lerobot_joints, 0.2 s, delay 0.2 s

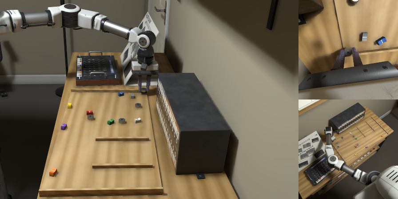R joints -38 93 102 64 82 81 55, 882 75 838, -1 0 -100, -98 -17 1, 24. Torso joints 627. Base. Camera 874 -1287 1462, 2 89 -45, 100 0 5
{"j1.pos": -37.7, "j2.pos": 92.8, "j3.pos": 102.2, "j4.pos": 63.6, "j5.pos": 81.9, "j6.pos": 80.9, "j7.pos": 55.0, "grip.pos": 21, "t1.pos": 626.8, "forward.pos": 0.0, "left.pos": 0.0, "turn_left.pos": 0.0}

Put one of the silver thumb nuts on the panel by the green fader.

{"j1.pos": -40.8, "j2.pos": 100.3, "j3.pos": 98.2, "j4.pos": 66.5, "j5.pos": 77.2, "j6.pos": 87.1, "j7.pos": 46.6, "grip.pos": 0, "t1.pos": 626.8, "forward.pos": -0.1, "left.pos": 0.0, "turn_left.pos": 0.0}
